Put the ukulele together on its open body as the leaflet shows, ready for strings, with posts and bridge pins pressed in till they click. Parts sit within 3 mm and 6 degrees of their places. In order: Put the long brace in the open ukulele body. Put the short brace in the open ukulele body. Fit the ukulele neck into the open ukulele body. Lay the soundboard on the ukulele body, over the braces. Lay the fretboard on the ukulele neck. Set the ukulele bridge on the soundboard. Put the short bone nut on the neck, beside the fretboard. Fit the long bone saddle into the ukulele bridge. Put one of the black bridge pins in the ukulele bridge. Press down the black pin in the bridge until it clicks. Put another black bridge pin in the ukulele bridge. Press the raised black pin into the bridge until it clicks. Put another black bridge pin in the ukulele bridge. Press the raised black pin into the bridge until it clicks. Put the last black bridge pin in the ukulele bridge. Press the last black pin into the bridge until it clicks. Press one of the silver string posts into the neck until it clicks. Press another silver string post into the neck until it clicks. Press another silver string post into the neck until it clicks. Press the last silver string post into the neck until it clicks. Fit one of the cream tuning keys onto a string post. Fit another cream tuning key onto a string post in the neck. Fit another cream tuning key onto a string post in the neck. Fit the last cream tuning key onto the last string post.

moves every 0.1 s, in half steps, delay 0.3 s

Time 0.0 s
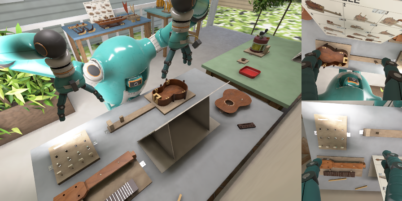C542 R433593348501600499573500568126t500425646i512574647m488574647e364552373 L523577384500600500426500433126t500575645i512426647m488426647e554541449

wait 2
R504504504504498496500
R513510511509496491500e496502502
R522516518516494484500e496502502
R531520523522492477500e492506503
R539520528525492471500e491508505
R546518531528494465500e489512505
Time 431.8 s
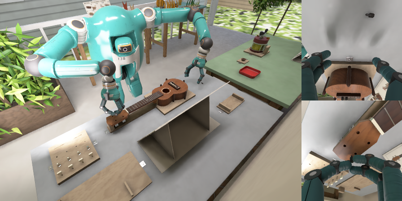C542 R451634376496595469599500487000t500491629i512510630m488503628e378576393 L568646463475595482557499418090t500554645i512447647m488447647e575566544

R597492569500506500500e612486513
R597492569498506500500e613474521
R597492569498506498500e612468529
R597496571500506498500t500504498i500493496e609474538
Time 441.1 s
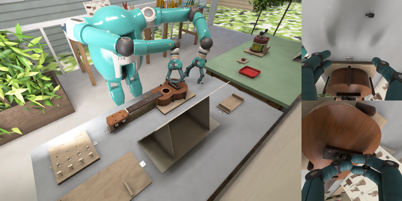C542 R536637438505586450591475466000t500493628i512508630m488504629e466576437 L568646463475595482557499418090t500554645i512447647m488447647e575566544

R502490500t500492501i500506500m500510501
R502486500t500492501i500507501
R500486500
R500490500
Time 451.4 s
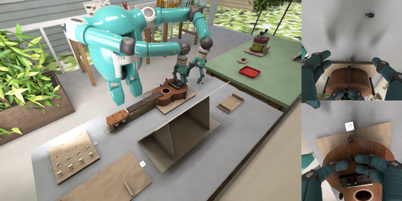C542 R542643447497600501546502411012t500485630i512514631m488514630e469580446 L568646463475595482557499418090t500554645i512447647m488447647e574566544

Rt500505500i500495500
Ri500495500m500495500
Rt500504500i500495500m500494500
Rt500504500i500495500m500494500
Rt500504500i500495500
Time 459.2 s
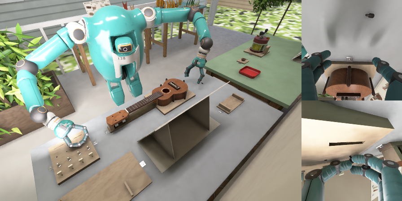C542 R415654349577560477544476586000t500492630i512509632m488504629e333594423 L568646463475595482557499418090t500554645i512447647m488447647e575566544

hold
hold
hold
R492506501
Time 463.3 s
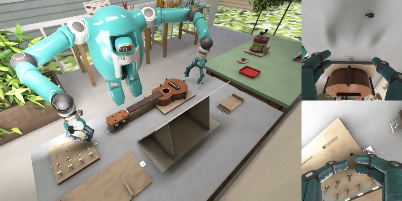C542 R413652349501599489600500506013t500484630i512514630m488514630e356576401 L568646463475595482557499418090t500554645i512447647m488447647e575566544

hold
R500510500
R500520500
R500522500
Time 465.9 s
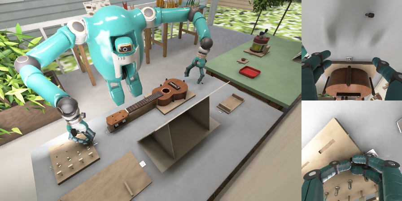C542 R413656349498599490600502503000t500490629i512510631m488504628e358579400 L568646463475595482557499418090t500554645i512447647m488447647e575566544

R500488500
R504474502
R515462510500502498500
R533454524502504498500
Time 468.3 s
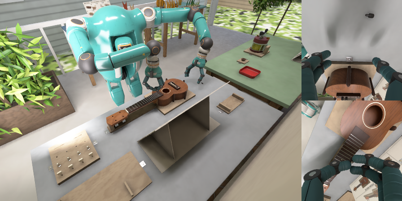C542 R503628414499599490597498474000t500490629i512510631m488503628e431579402 L568646463475595482557499418090t500554645i512447647m488447647e574566544

R579524559500508496500
R562532545500508498500
R539532528
R522526514
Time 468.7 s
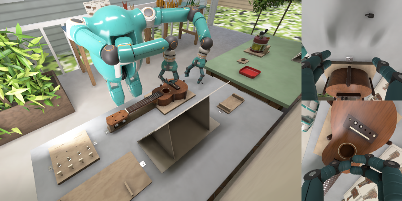C542 R525630430499599489594497467000t500490629i512510631m488503628e453577419 L568646463475595482557499418090t500554645i512447647m488447647e574566544

R509516505
R502506500500500498500
hold
hold
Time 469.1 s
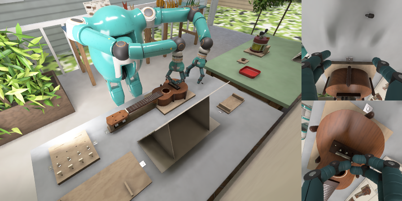C542 R535636437499599489593497464000t500490629i512510631m488503628e462578430 L568646463475595482557499418090t500554645i512447647m488447647e574566544

R500502500
R500504502
hold
hold
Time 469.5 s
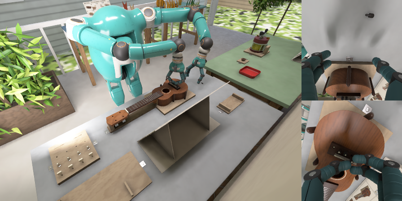C542 R535637437500599489593496464000t500490629i512510631m488503628e461579431 L568646463475595482557499418090t500554645i512447647m488447647e574566544

hold
R500502500
R500504500
hold
hold
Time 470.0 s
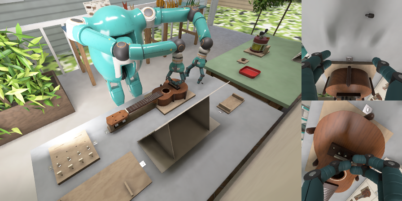C542 R535637438500599489593496464000t500490629i512510631m488503628e462579431 L568646463475595482557499418090t500554645i512447647m488447647e574566544

hold
R502500498
hold
hold
hold
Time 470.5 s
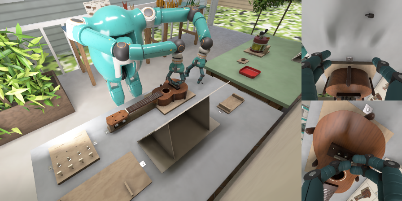C542 R535638438500599489593496464000t500490629i512510631m488503628e461579431 L568646463475595482557499418090t500554645i512447647m488447647e574566544

Ri500492495
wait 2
R500498500
R500494500
hold
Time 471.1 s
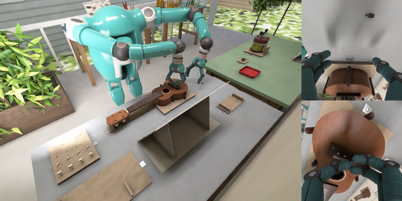C542 R535638437500599489593496464000t500490629i512509631m488503628e462579431 L568646463475595482557499418090t500554645i512447647m488447647e574566544

R500502500
hold
R500504500
hold
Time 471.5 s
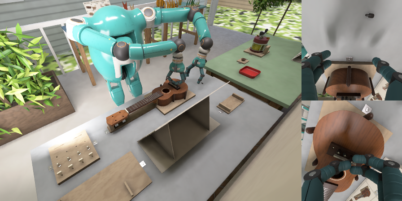C542 R535637437500599489593496464000t500490629i512509631m488503628e462579431 L568646463475595482557499418090t500554645i512447647m488447647e574566544

hold
hold
hold
R498500502
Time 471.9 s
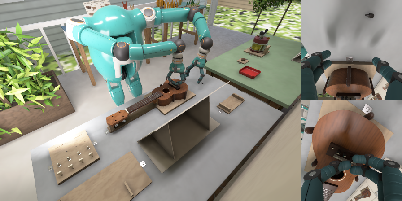C542 R535638437500599489593496464000t500490629i512509631m488503628e462579431 L568646463475595482557499418090t500554645i512447647m488447647e574566544

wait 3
R502496496
R504494496
R502498500
R498504504
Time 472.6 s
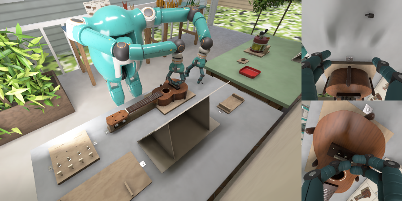C542 R535638438500599489593496464000t500490629i512509631m488503628e461579431 L568646463475595482557499418090t500554645i512447647m488447647e574566544

hold
R498502500
hold
hold
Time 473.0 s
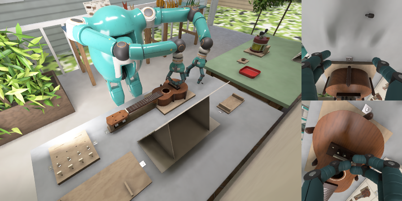C542 R535638437500599489593496464000t500490629i512509631m488503628e462579431 L568646463475595482557499418090t500554645i512447647m488447647e574566544

Rt500504499
hold
hold
R500500500500504500500
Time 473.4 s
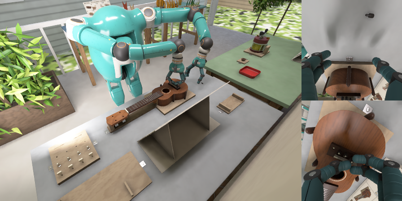C542 R535638437500599489593496464000t500490629i512509631m488503628e461579431 L568646463475595482557499418090t500554645i512447647m488447647e574566544

R500498500500508500500
R500496500500508500500
R500498500500508500500
hold
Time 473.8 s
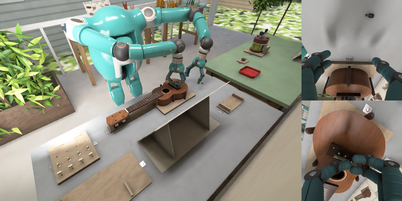C542 R535638437500599489593496463000t500490630i512510631m488503628e461579431 L568646463475595482557499418090t500554645i512447647m488447647e574566544

R500504500
hold
hold
hold
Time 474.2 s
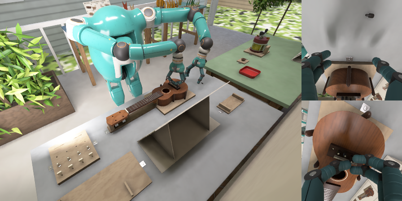C542 R535637437500599489590496458000t500490630i512510631m488503628e462579431 L568646463475595482557499418090t500554645i512447647m488447647e574566544

R502498500503496506500
R502498500503492510500
R500496500503492510500 L500500500
R500498502503492508500
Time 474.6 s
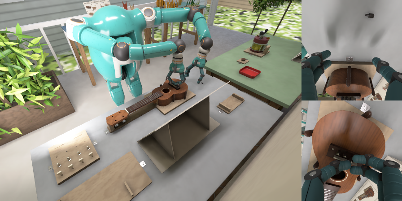C542 R535638437499599489590496458000t500490630i512509631m488503628e462579431 L568646463475595482557499418090t500554645i512447647m488447647e574566544

R500500500
R500504500
hold
hold
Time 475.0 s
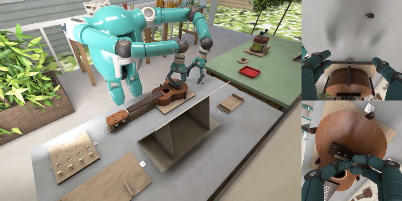C542 R535637438493599491593503463000t500490630i512509631m488503628e465578436 L568646463475595482557499418090t500554645i512447647m488447647e574566544

hold
R500504500
R500508500
hold
hold
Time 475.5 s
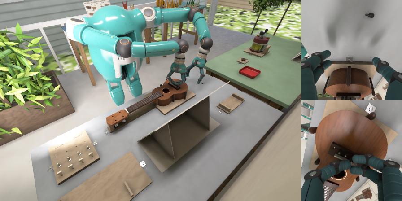C542 R535638438493599491593503464000t500490630i512509631m488503628e465578436 L568646463475595482557499418090t500554645i512447647m488447647e574566544

hold
hold
R500502500t500505498i500491495m500499500
R500504500t500505497i500490494
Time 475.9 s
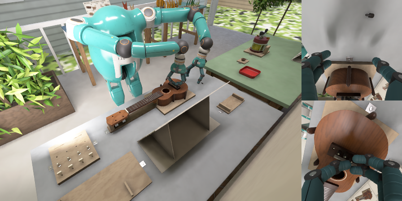C542 R535639438493599491593503463000t500491630i512509631m488503628e465578436 L568646463475595482557499418090t500554645i512447647m488447647e574566544

R500506500t500506497m500499499
hold
R500506500
hold
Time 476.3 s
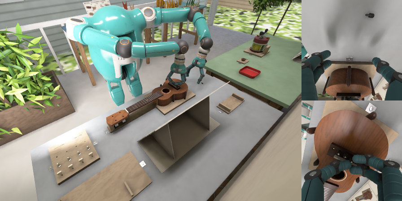C542 R535639438493599491593503463000t500491630i512510631m488503628e465578437 L568646463475595482557499418090t500554645i512447647m488447647e574566544

hold
R500506498t500507496i500489494m500499500
R500508498i500489493m500498499
hold
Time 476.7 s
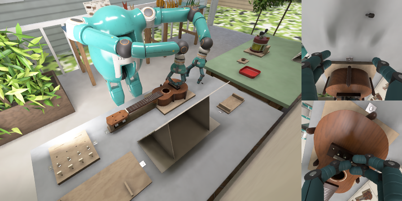C542 R535639438493599491593503463000t500491630i512510631m488502628e465578437 L568646463475595482557499418090t500554645i512447647m488447647e574566544

R500508500
hold
hold
hold
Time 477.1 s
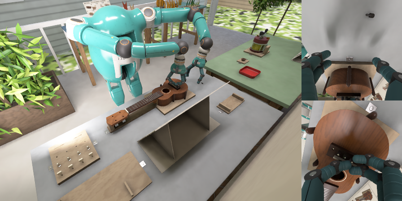C542 R535639438493599491593503464000t500491630i512510631m488501627e465579437 L568646463475595482557499418090t500554645i512447647m488447647e574566544

R500504500t500505497i500490494m500500501
R500502500t500504498i500492496
Rt500501499i500497499m500501500
Rt500499500i500501500
Rt500498500i500502500m500502499
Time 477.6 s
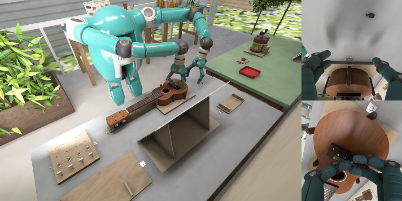C542 R535639438493599491593503463000t500491629i512510631m488502628e465579437 L568646463475595482557499418090t500554645i512447647m488447647e574566544

Rt500496500i500504500m500503500
R500500500t500495500i500505500m500505500
Rt500494501m500509502
Rt500494501i500501500m500509502
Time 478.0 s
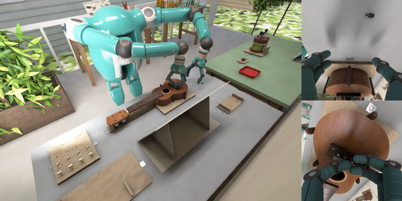C542 R535639438493599491593503463000t500490629i512511631m488503627e465579437 L568646463475595482557499418090t500554645i512447647m488447647e575566544

Rm500507502
Rt500497501m500504502
Rt500498501
hold
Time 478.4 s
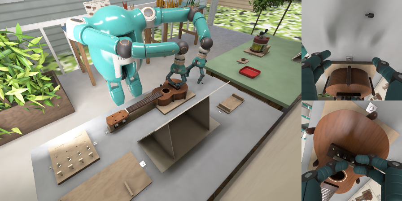C542 R535639438493599491593503463012t500484629i512515631m488511629e465579437 L568646463475595482557499418090t500554645i512447647m488447647e574566544

Rt500499501
Rt500500501
hold
hold
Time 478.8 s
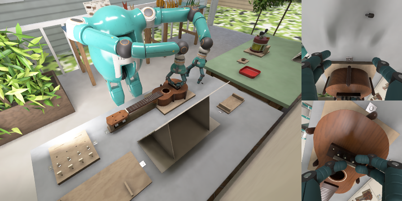C542 R535639438493599491593503463015t500482629i512514631m488514630e465579437 L568646463475595482557499418090t500554645i512447647m488447647e574566544

R500492500
R500484498502500500500t500501500
R502486498506500495500t500502500
R500494500509502491500
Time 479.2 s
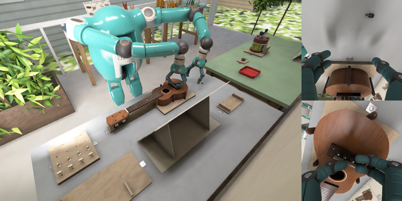C542 R535639438493599491593503463015t500483630i512514631m488514631e465579437 L568646463475595482557499418090t500554645i512447647m488447647e574566544

R500498500511502491500
R500496498509500491500e485502474
R500498500506500495500
hold
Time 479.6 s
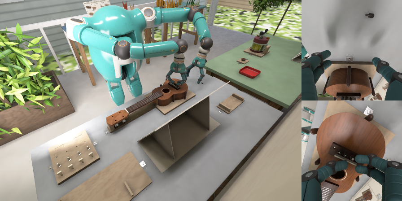C542 R535637437497600496593501463013t500484630i512514631m488514631e463578433 L568646463475595482557499418090t500554645i512447647m488447647e574566544

hold
hold
R508498499
R518496500
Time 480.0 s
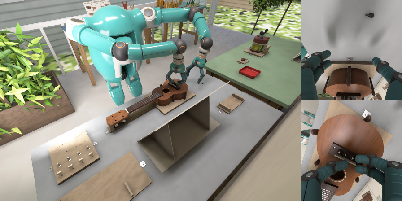C542 R536636438500600499593500463013t500484630i512514631m488514631e461579430 L568646463475595482557499418090t500554645i512447647m488447647e574566544

R524498501
R520502502
R512506501
R504508500
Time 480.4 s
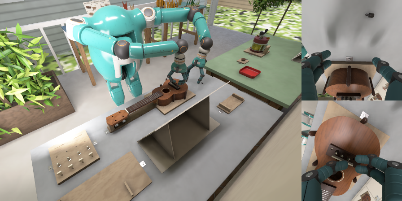C542 R538636437500600500593500463013t500484630i512514631m488514631e463578432 L568646463475595482557499418090t500554645i512447647m488447647e574566544

R500506498
hold
R498502500
R496502500t500500499
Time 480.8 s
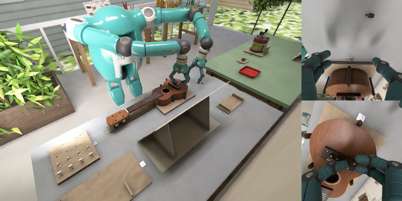C542 R540637438500600500593500463013t500484630i512514631m488514631e466577437 L568646463475595482557499418090t500554645i512447647m488447647e574566544

R496502500
R496504498
hold
Rt500499501
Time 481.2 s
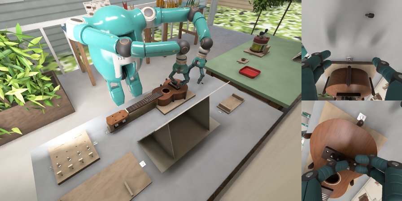C542 R540637438500600500593500463012t500485629i512514631m488514631e465577437 L568646463475595482557499418090t500554645i512447647m488447647e574566544

hold
hold
Rt500498502
R500506502
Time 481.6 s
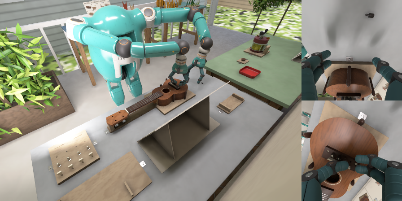C542 R539637437500600500593500463012t500485628i512514631m488514631e465578436 L568646463475595482557499418090t500554645i512447647m488447647e574566544

R502508502
hold
R500508500t500498503
hold
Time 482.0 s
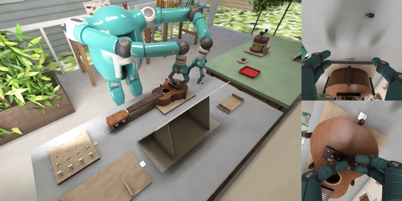C542 R539638438500600500593500463012t500485628i512514631m488514631e465578436 L568646463475595482557499418090t500554645i512447647m488447647e574566544

Rt500497504
hold
Rt500496504
hold
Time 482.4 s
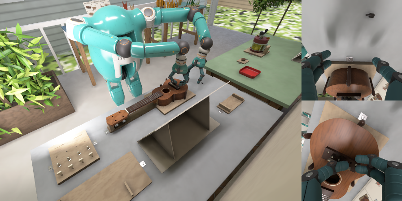C542 R539638438500600500593500463011t500486628i512514631m488514631e465578436 L568646463475595482557499418090t500554645i512447647m488447647e574566544

Rt500496504
hold
R500510498t500495504
hold
